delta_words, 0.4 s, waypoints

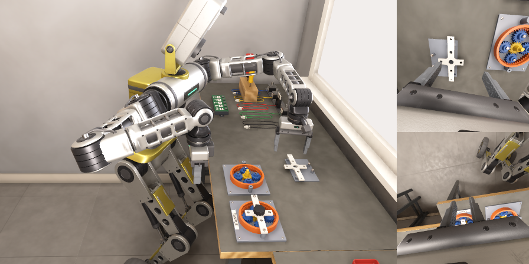R 18 612 778, 0 100 0, -11 0 99, 30. L 368 664 1021, 0 100 -1, -99 0 12, 96. Base. Camera 773, 2 51 86, 100 -4 0

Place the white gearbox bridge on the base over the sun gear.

L right 38 down 11 away 14 ccw 9 B500500500
